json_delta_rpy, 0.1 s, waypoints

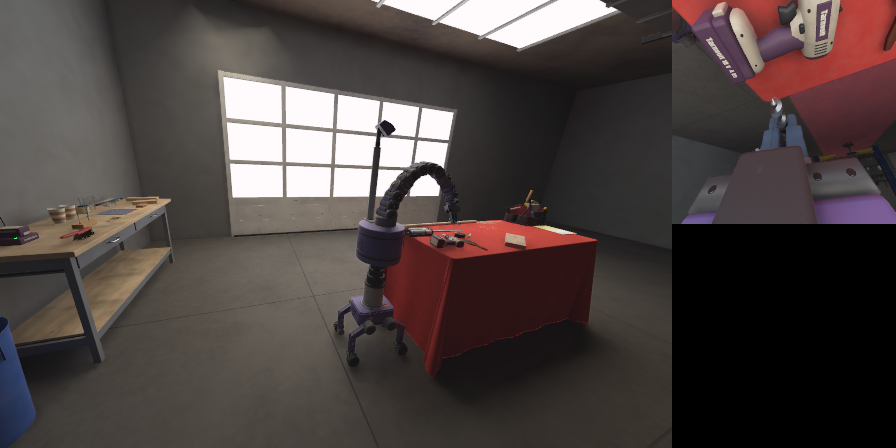R 538 -133 212, -10 -49 -86, 98 -19 -1, 11. Base. Camera -810 -1429 624, 29 91 -28, 96 -29 5

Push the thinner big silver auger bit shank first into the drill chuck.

{"arm": {"position": {"x": -0.9, "y": 1.2, "z": 0.6}, "rotation": {"roll": -0.2, "pitch": -0.5, "yaw": -0.5}, "grip": 0.00}, "base": {"forward": 31.1, "left": -3.6, "turn_left": 1.9}}
